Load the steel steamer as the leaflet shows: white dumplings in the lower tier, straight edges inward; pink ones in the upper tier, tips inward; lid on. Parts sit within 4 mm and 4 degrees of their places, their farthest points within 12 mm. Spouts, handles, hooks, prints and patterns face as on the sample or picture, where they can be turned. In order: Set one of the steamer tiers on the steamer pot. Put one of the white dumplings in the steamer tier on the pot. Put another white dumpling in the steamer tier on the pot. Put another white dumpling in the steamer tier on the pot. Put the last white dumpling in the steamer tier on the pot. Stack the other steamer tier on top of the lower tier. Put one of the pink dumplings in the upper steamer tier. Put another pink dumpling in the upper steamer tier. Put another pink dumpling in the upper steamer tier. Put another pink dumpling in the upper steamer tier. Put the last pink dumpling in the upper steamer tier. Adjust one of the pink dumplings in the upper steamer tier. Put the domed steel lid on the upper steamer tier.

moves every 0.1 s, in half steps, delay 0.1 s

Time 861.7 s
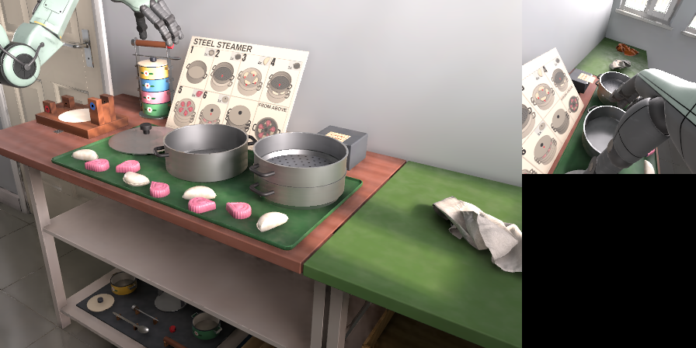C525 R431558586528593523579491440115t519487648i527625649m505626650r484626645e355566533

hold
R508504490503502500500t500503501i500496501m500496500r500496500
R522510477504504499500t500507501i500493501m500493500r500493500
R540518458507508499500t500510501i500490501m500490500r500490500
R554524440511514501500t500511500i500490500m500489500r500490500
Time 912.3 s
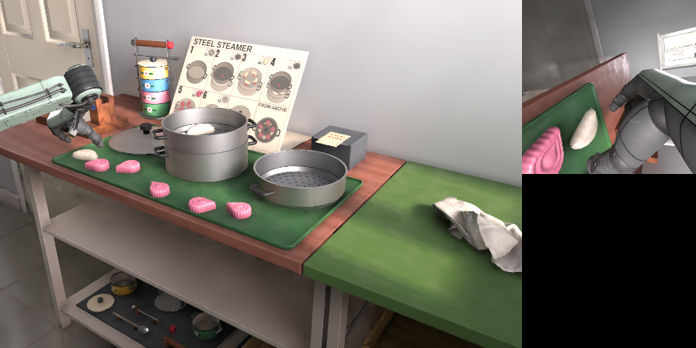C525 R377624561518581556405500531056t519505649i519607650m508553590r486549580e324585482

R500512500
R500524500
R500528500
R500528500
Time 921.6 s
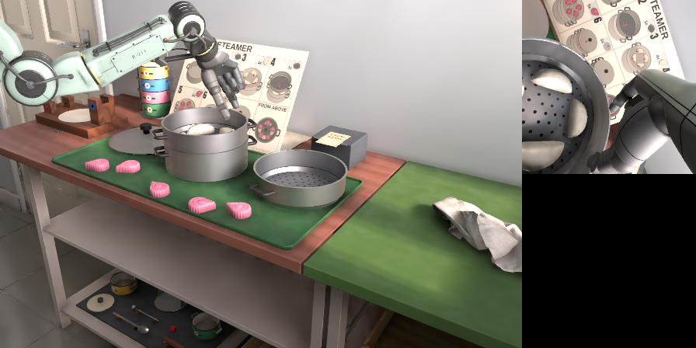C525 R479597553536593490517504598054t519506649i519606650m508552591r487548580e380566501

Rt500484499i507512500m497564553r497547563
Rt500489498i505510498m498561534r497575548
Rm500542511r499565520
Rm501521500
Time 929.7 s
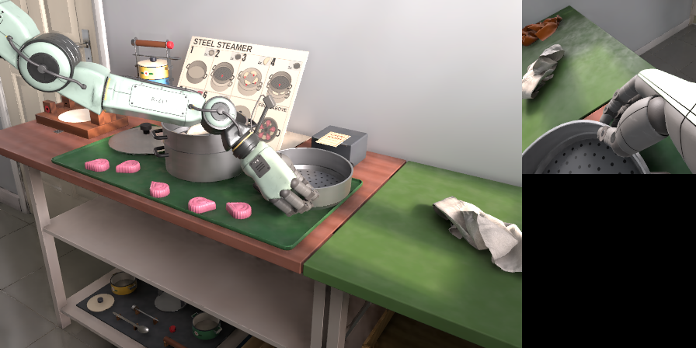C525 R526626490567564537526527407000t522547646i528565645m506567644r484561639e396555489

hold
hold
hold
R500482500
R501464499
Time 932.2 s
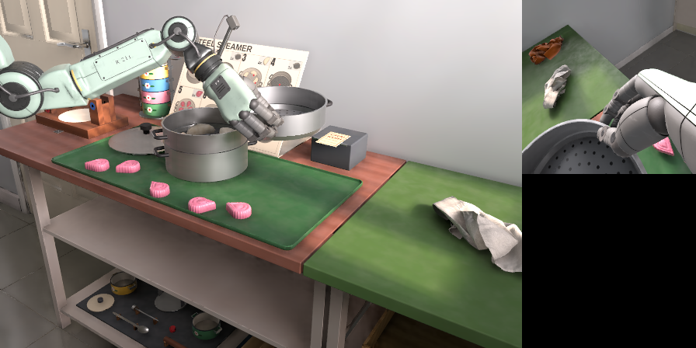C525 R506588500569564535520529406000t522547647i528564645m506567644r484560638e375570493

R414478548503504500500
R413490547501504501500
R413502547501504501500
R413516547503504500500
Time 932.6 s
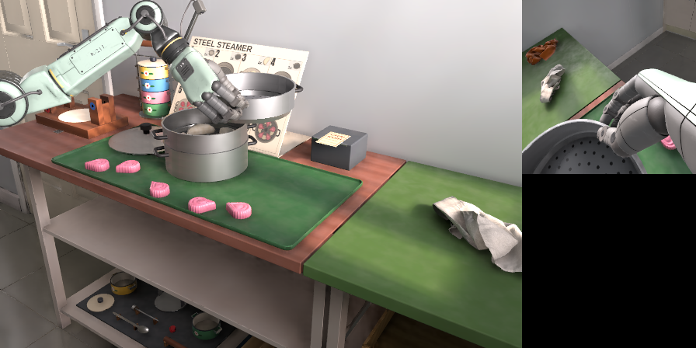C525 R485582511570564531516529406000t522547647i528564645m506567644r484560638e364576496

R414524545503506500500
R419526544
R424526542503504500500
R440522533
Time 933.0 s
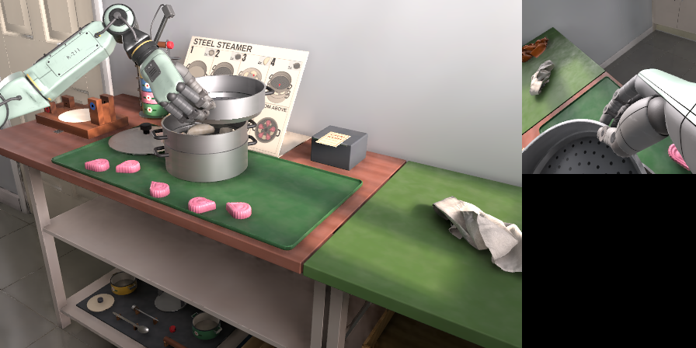C525 R466586521571564529512529405000t522547647i528564645m506567644r484560638e351580497

R461514522503502500500
R480508510
hold
hold
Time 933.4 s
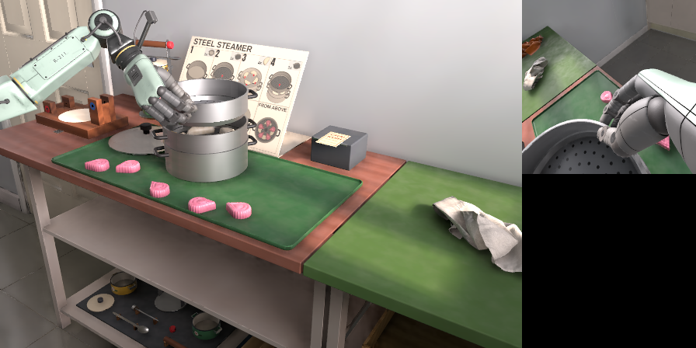C525 R457590527572564527510529405000t522547647i528564645m506567644r484560638e345581496

hold
hold
hold
R497498500
hold
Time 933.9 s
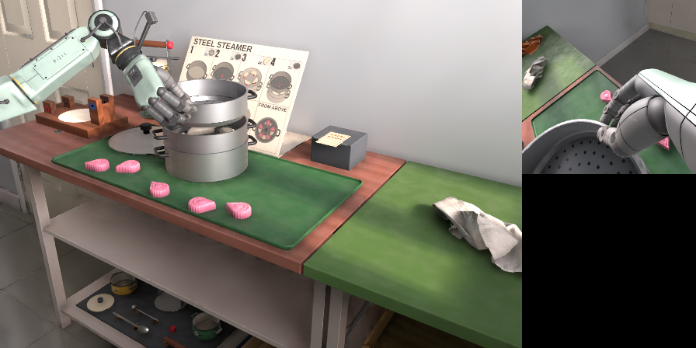C525 R457590527572564528510529405000t522547647i528564645m506567644r484560638e345581496

hold
R499510501500500500500
R499520501497498500500
R500524500
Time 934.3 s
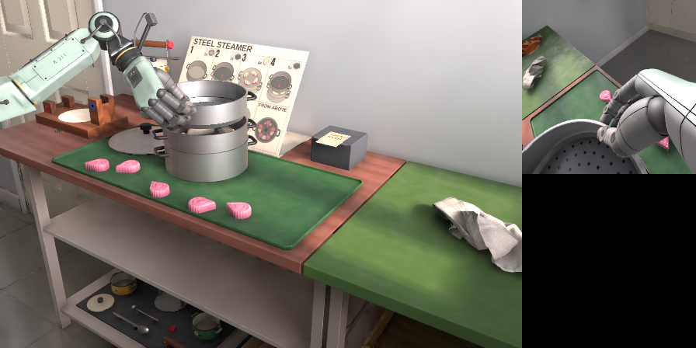C525 R457592527571565527510528405000t522547647i528564645m506567644r484560638e344582496

R499520499
R499518499
R497516500
R497510500
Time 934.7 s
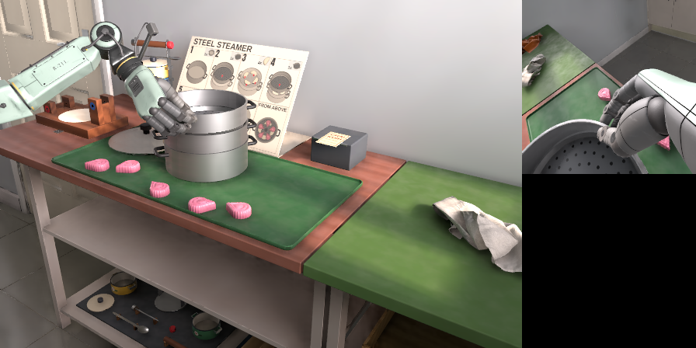C525 R457597527571565527511527404000t522547647i528564645m506567644r484560638e343582495

hold
R500500500
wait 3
R501500499
hold
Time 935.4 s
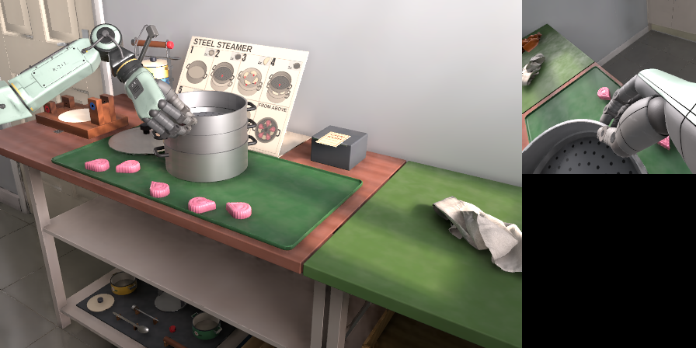C525 R457597527571565527511527404000t522547647i528564645m506567644r484560638e343582495

R501500499
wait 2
R500500500500500500500t503522490i499491496m500494497r500497499
Rt501508497i500497499m500498499r500499500
Rt500499500i500501500m500501500r500501500
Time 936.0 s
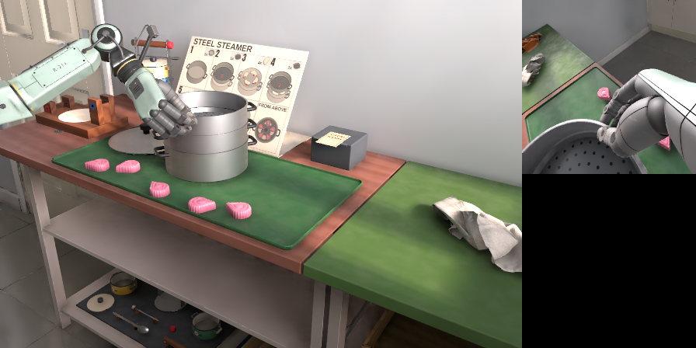C525 R457597526571565527511527404000t522547647i528564645m506567644r484560638e343582495

hold
Ri500501500m500502500r500502500
Rt500500499i500501500r500502500
Rt500498499i500503500m500503500r500503501
Rt499490500i500511502m500509502r499511503
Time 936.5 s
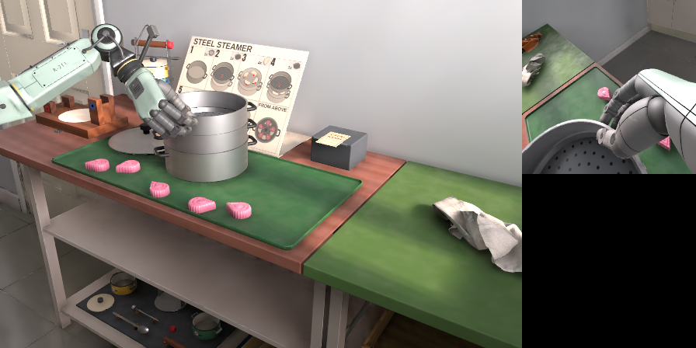C525 R457597526571565527511527404004t522545647i529567645m506569644r484562638e343582495

Rt498484502i499516504m500511504r499515505
Rt498488502m500509504r500514505
Ri499507503r500510504
Rm499502502
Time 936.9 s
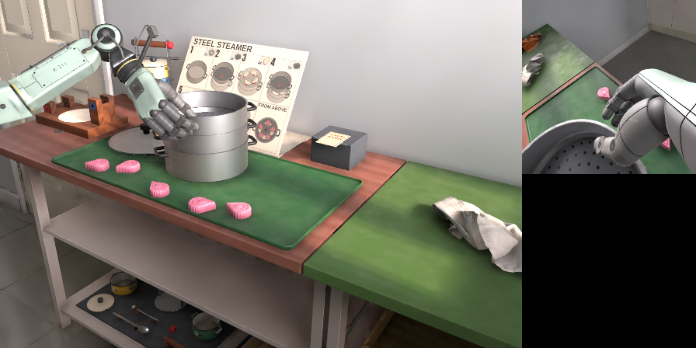C525 R457597526571565527511527404031t520531648i528582649m506580648r483577643e343582495

Ri500500501r500503501
Ri500499500
Ri500498500
Rr500501501
R500498500
R500488500
R500472500
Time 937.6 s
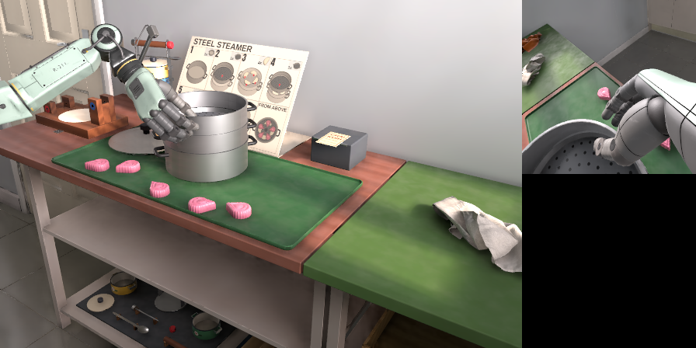C525 R457597526571565527511527404032t520530648i527581650m505581650r483582646e343582495

R500458500
R496448501499500501500
R486448505497494503500
R477456510494490505500
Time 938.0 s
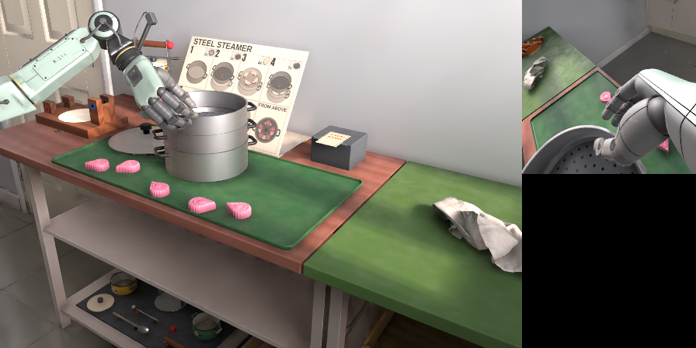C525 R456589526571565527511527404032t520530648i527581650m505581650r483582646e345581496

R475472512494490505500
R480486510496492504500
R488496505
hold
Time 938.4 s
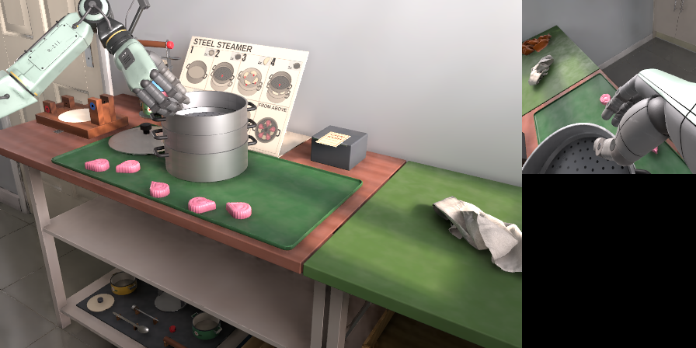C525 R451582529566569529517524404032t520530648i527581650m505581650r483582646e345581497

hold
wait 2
Rt500499501i500503501
Rt499490502i498513502m501490493r501494497
Rt499475503i495528502m502477474r501478482
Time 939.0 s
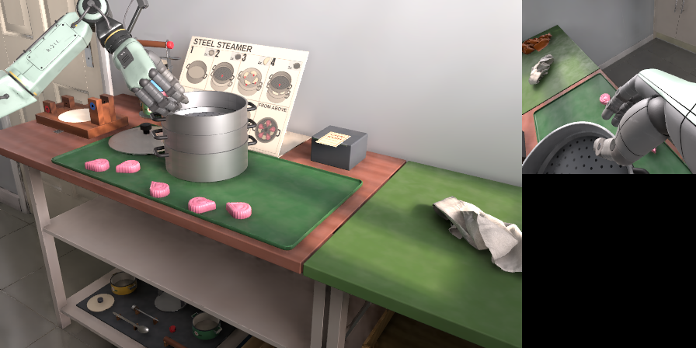C525 R451582529566569529517524404033t520530648i527582650m505581650r483582646e345581497

Rt500464500i494533500m502475456r503465457
Rt501471498i494529496m501485453r503474445
R500500500500498500500t501480496i497518496m500495470r502489455
Ri498509497m501498485r500500476
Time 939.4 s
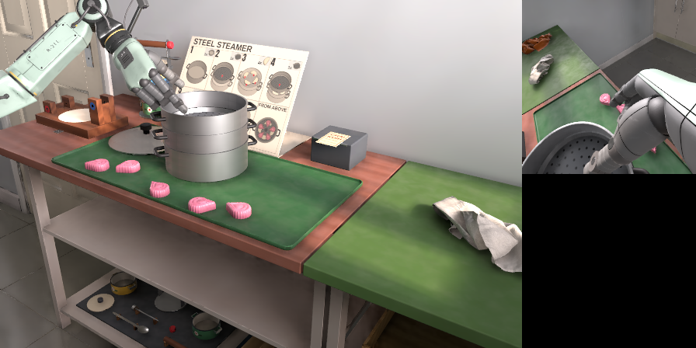C525 R451582529566569529517524404074t519494649i521620650m507555600r487547595e345581497

Ri499503499m501498493
hold
hold
hold
hold
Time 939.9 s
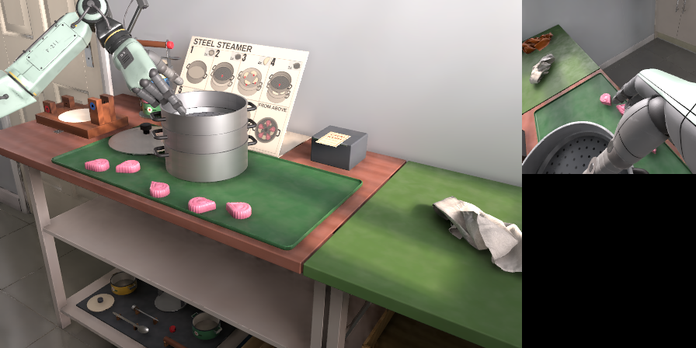C525 R451582529566569529518524404083t520487648i519625648m508553590r486548580e345581497

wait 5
R484508506498496504500t500505501i500494502
R467518514495490507500t500509501i500490502
R448528523491484508500t500511501i500488501
R434534528487478509500t500511500i500488500
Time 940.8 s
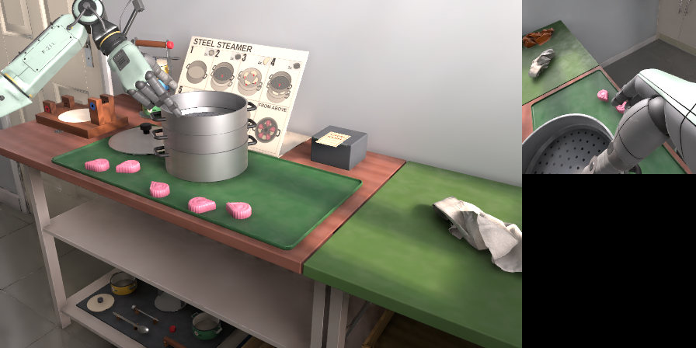C525 R446585531562572531522522405072t520494649i520617650m508553590r486548580e343582496

R423542532485476511500t500511500i500490500
R423548535485474513500t500511500i500490500
R428554533484474512500t500511500i500490500
R435562529484474512500t500511500i500489500
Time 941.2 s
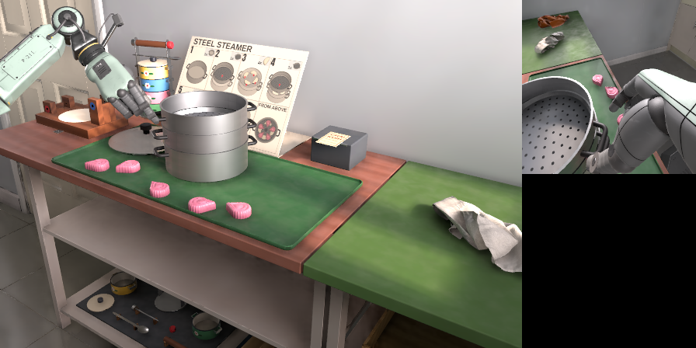C525 R429595538550581532538513409052t520507649i520604650m508553590r486548580e333584491

R445572526484474512500t500502500i500498500r500500499
R452580522483474510500t500513499i501488499m500500497r500501497
R462582518484476509500t499500500i500498500m499500500r500500499
R472578514485480508500t500503500i500498500m500500501
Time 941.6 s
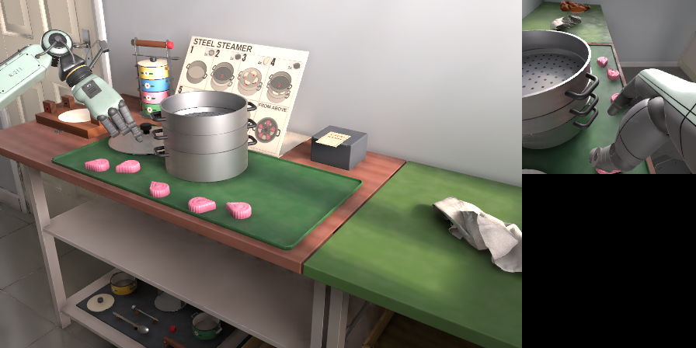C525 R416612544537588529555504416036t520518649i520593650m508553588r486549579e326585484

R481560509488484505500t500499500
R488538505494490503500r500500501
R494518503499496501500
hold
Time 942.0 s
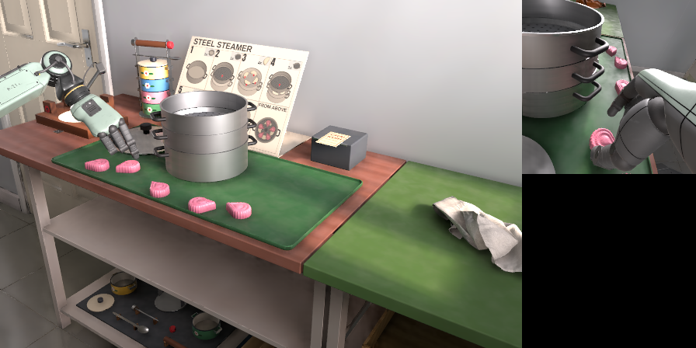C525 R412624545532591526563500422036t520518649i520594650m508553590r486548579e324585481

hold
hold
R501512499
R501524499
R500530500
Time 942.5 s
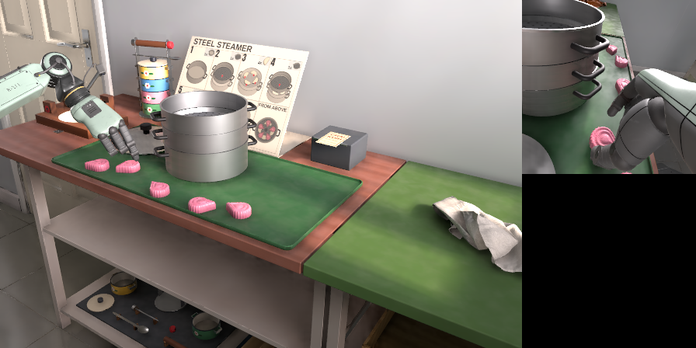C525 R412625545531591526563501422036t520518648i520594650m508553590r486548580e324585481

R500528500
R500526500
R500520500499500501500
R500512500
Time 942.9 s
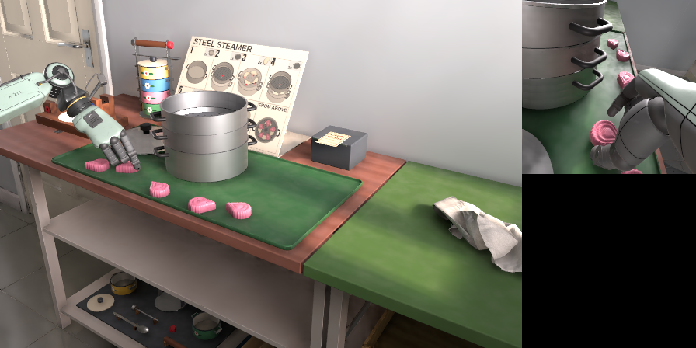C525 R412631545531591526563501422036t520518648i520594650m508553590r486548580e324585481

hold
hold
hold
Rt500503500i500497500
Rt500505500i500495500
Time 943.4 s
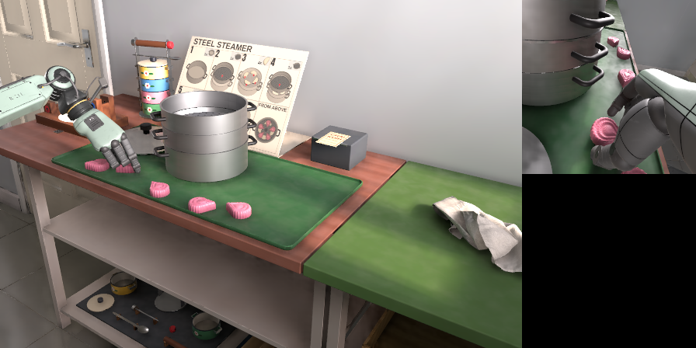C525 R412633545531592525563500422036t520518648i520594650m508553590r486548580e324585481

hold
Rt500504500i500495500
Rt500503500i500495500
Rt500503500i500495500
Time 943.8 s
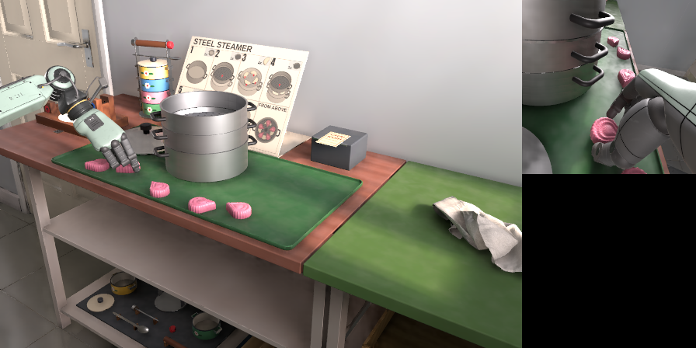C525 R412633545531592525563500422028t520523649i520588650m508553590r486548580e324585481

Rt500503500i500495500
Rt500504500i500495500
Rt500502499i500497499m500500499
Rt500506499i500494498m500500496r500501497
R500490500t500507499i501493498r500500496
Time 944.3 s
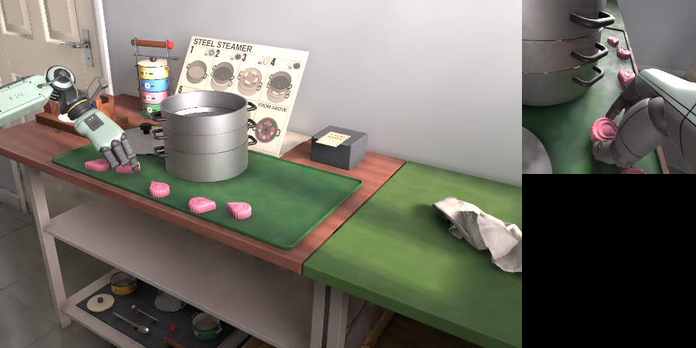C525 R412633545531592525563500422024t520525649i520585650m508553590r486548580e324585481

R500470500500498500500t500508499i501493499m500500496
R501448499499488499500m500500496r500500497
R500432497499476499500m500500496r500500497
R501422499500468500500i501493499m500500496r500500497
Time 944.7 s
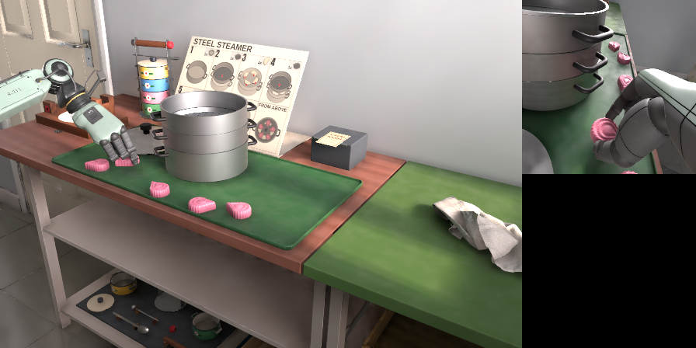C525 R412627545530592526566500425023t519526648i520583650m508553585r486548576e323585480

R503418497500466500500t501507499i501493499m500500496r500501497
R503416497501464499500m500500496r500501497
R503418500501464499500
R506422500500466500500t501508499i501493499m500500497r500501497
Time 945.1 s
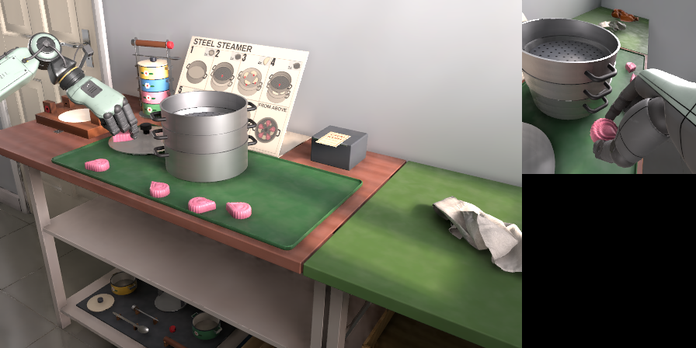C525 R412608545522592533583500444021t520527648i520582650m508553580r486549572e320584477

R513428505500466500500
R522440510500464500500m500501498r500501497
R535450514499464499500
R544462519499466499500
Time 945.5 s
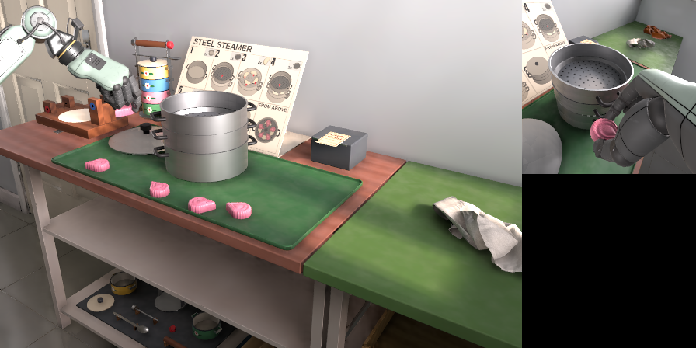C525 R415593546512592538595500469020t520528648i520582650m508553577r486550569e322585480

R554474527500466500500
R564484531500464500500i501492499r500501500
R572492535500464500500
R575498535501466499500
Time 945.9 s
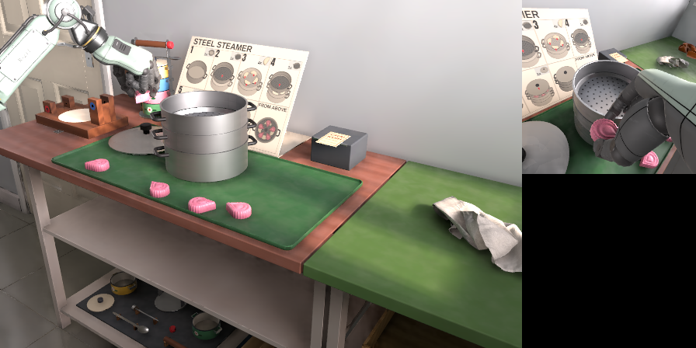C525 R426586552502592539600500496020t520529648i520581650m508554576r486551567e335584488

R573502536501466499500
R570508536500466500500t501508499
R569516534500466500500
R566528532501466499500
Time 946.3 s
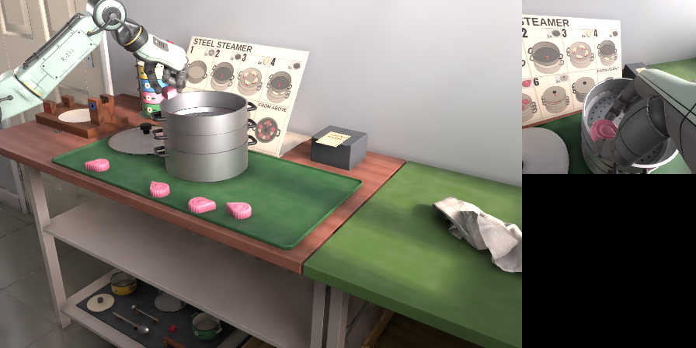C525 R440586559492592539598500520019t520529648i520580650m508554576r486552567e352580495

R559538530501466499500
R547538525500472500500
R533534519500480500500
R518524511500488497500
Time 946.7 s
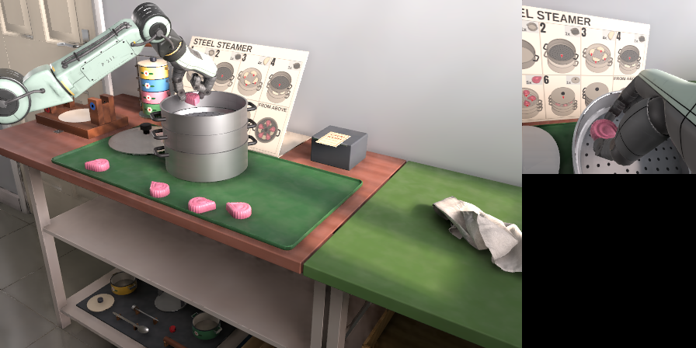C525 R455593566481592535588500548018t520530649i520580650m508554576r486552567e367574499

R504512504
hold
R499500501
hold
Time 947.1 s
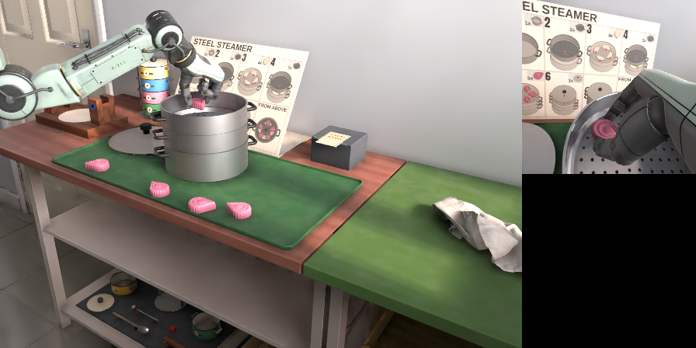C525 R457596568480592534585499552018t520530649i520580650m508554576r486552567e369573499

R501510501
R501526501
R500532503
R499528501
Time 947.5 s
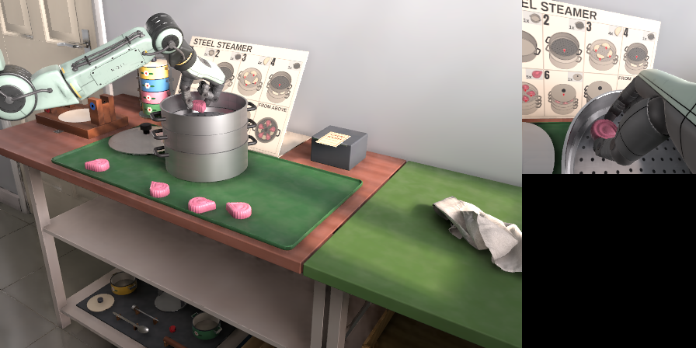C525 R457599568480592534585499552018t520530649i520580650m508554576r486552567e368573499

R500520500
hold
hold
hold
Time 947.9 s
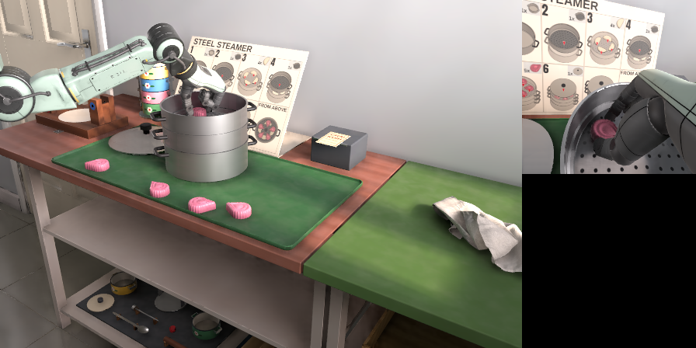C525 R457603568480592534585499552018t520530649i520580650m508554576r486552567e368573499

Rt500505499i501495499
Rt500502500i500498500
Rt500499500i500501500
hold
Rt500499500i500501500
Rt500499500i500501500
Rt500497500i499503500
Rt500493500i499508499m500499504r500499503
Rt499490500i499510499m500498508r500499506
Rt500494500i500507500m500498509r500499506
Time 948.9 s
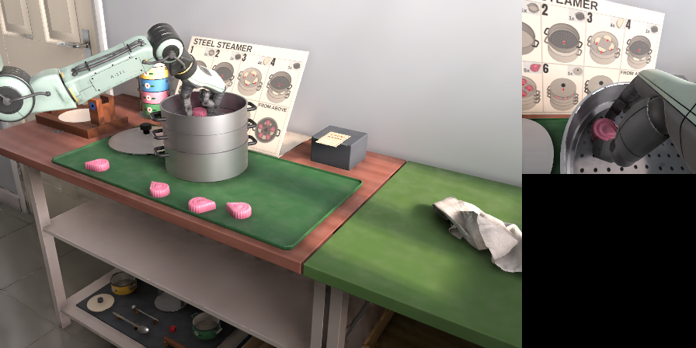C525 R457603568480592534585499552025t520525649i520585650m508554577r486551568e368573499

Ri500503500m500500507r500499507
Rt500501500m500501506r500499506
Rr500498505
hold
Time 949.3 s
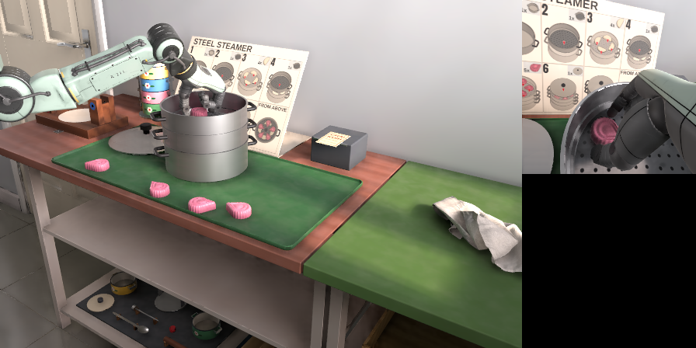C525 R457603568480592534585499552034t520519649i519592650m508552587r486550577e368573499

hold
R499500499r500500501
R497496497
R497480497
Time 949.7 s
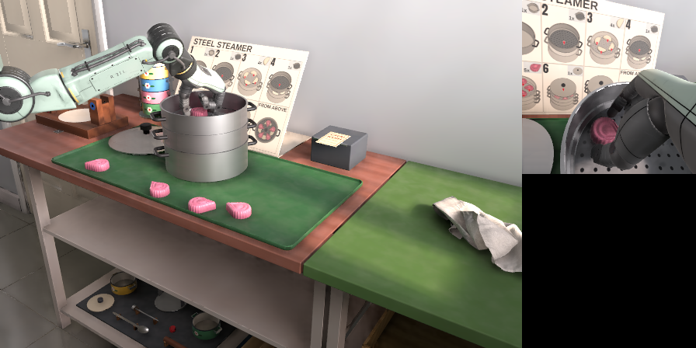C525 R457603568480592534585499552033t520520649i519592650m508553589r486548579e367573499

R499462490499498501500
R503452459494488497500
R508452428490478492500
R510454410488472492500
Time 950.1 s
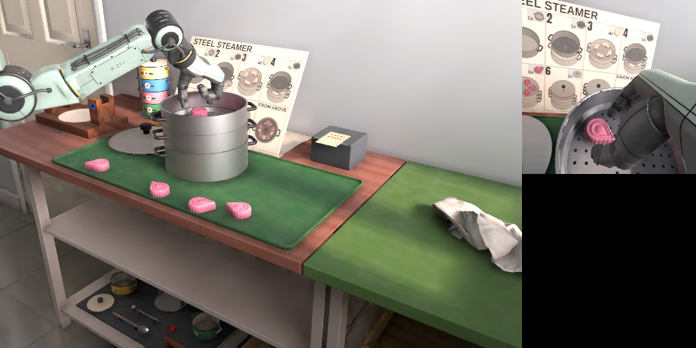C525 R457595562480593530582499557033t520520649i519592650m508553589r486548580e369573498

R512456403488470492500
R510464401489468491500
R509470400488468489500
R508482396488468489500
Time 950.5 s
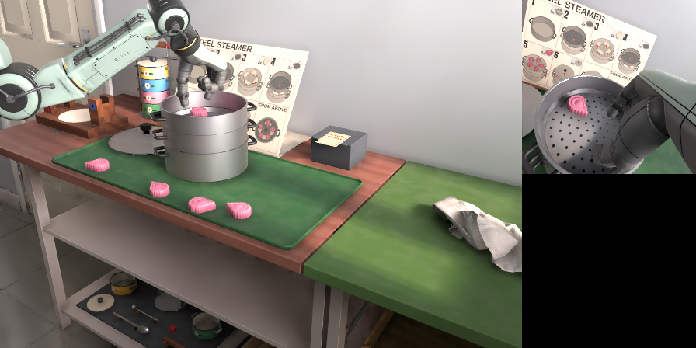C525 R460587540482597518567499574033t520520649i519592650m508553589r486548580e376570492

R508496393489468488500
R509518397491468487500
R509536403491468487500
R505558417491468487500
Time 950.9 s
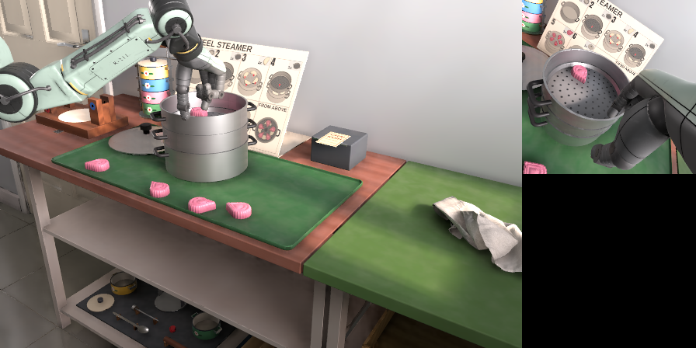C525 R461587519488599508550499587033t520520649i519592650m508553589r486548580e380568483

R503576429492468485500
R501588445494470484500
R501594456494470484500
R500594462495472486500
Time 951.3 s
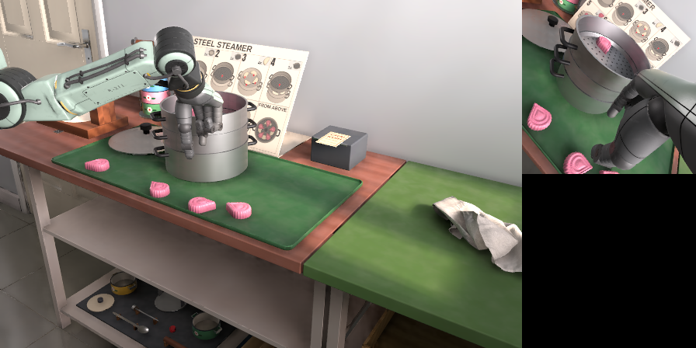C525 R463606502500600501524499597033t520520649i519592650m508553589r486548580e378569478

R503586465498476486500
R500564473498480489500
R499542482498488491500
R500520492499494496500
